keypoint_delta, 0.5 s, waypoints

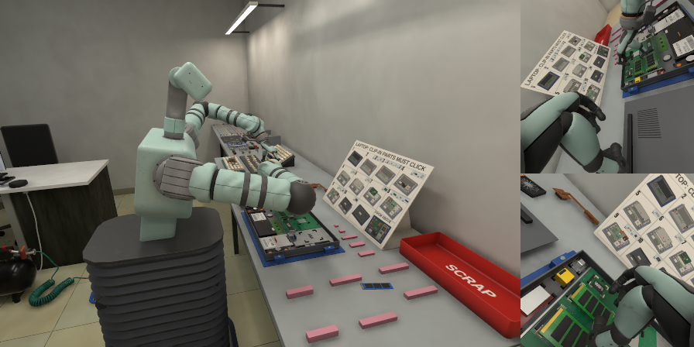R 112 492 1016, -2 100 7, 96 0 26, 24, tips 13 14 90, 14 65 91, 5 36 62. L 35 386 1261, 0 100 0, -79 0 61, 25, tips 13 -13 90, 13 -65 92, 6 -37 62. Base. Camera 534, -1 32 95, 100 3 0

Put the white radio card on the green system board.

R517427354509502467491501513t500500500i500500500m500500500 L616588639488500488512500515i500500500m500500500 B500500500
